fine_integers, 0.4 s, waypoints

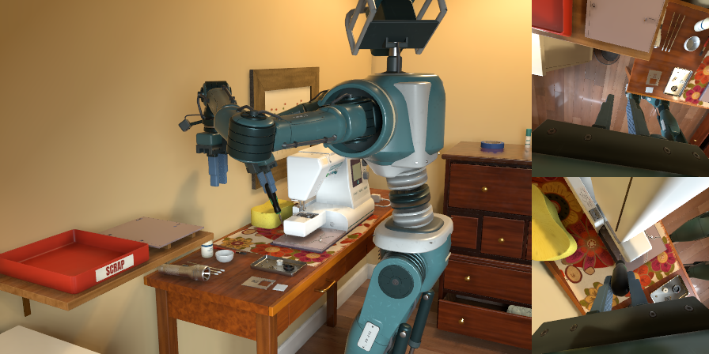R 507 -186 949, -28 -18 -94, -93 30 22, 25. L 357 329 1098, 0 0 -100, -1 -100 0, 23. Base. Camera -393 1389 1382, 49 -85 -21, -87 -50 -2
50713,-18602,94919,16845,-22465,-342,2529,35668,32857,109815,-31405,96,-50,2331,0,0,0

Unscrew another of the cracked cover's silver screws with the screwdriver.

50858,-18599,94699,25294,-13065,-2376,26,35665,32826,109800,-31403,97,-41,2330,-3,1,0
